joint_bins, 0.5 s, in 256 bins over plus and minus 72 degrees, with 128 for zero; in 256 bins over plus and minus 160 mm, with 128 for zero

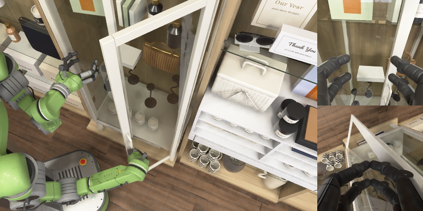R joints 8 -23 59 79 157 136 13, 471 -142 863, 15 43 -89, -48 82 31, 0, tips 19 -6 146, 18 7 146, -18 6 146, -18 -6 146. L joints -59 -17 84 96 31 133 -120, 381 160 1298, 69 70 -20, 71 -70 3, 69, tips 18 43 146, 18 -43 146, -18 -43 146, -18 43 146. Torso joints 676. Camera 385 -517 2237, 18 39 -90, 93 -36 3

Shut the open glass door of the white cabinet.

91 126 118 144 129 96 151 0 128 128 128 128 128 128 128 128 128 128 128 128 128 128 128 128 128 128 128 141 128 128 128 128 128 128 128 128 128 128 128 128 128
